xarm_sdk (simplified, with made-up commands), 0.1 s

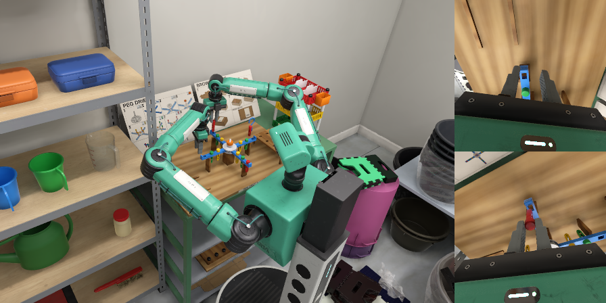R 683 -200 198, 0 0 -100, -36 -93 0, 17. L 581 -4 162, 2 -1 -100, 92 -39 2, 34. Base. Camera -418 921 1166, 53 -60 -60, -71 -70 7
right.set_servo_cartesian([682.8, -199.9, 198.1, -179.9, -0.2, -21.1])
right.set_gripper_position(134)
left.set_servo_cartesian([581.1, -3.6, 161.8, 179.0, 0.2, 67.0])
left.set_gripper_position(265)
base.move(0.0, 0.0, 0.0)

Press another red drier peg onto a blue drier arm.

right.set_servo_cartesian([682.9, -199.9, 198.1, -180.0, -0.2, -21.1])
right.set_gripper_position(0)
left.set_servo_cartesian([581.1, -4.4, 161.9, 179.0, 0.2, 67.0])
base.move(0.0, -0.1, 0.0)
